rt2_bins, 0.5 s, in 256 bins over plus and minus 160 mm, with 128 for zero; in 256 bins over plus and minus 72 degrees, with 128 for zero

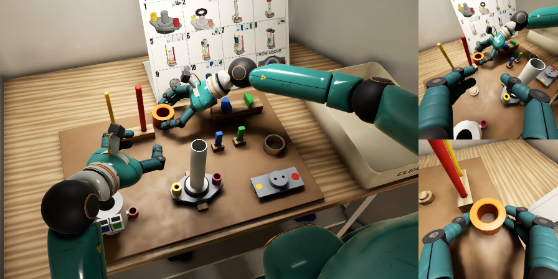R 644 -205 44, 53 60 -60, 75 -67 -1, 54, tips 0 -37 146, 12 35 147, -12 34 147. L 507 -27 203, 38 -78 -50, -90 -43 -3, 42, tips 0 30 145, 12 -29 147, -12 -29 146. Base. Camera 145 207 770, 39 -47 -79, -72 -69 6

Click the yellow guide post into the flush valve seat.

0 128 128 128 128 128 128 183 128 144 123 128 115 125 128 115 125 214 140 108 100 118 138 170 128 128 128 128 128 128 128 128 128 128 128 128
